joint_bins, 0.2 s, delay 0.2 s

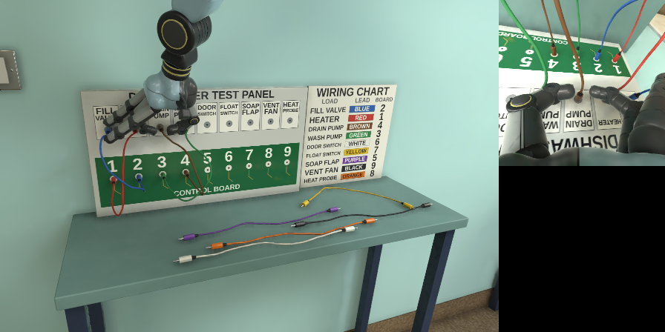R joints -30 52 -15 92 -8 10 -45, 885 239 230, 50 -3 -86, 21 97 9, 23, tips 0 -24 157, 30 125 157, 0 23 160, -30 119 162. Torso joints 705. Camera 117 626 450, 70 -62 -34, -66 -75 3

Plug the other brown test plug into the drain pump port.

127 126 127 131 128 128 128 39 128 128 128 128 128 128 128 128 128 128 127 129 128
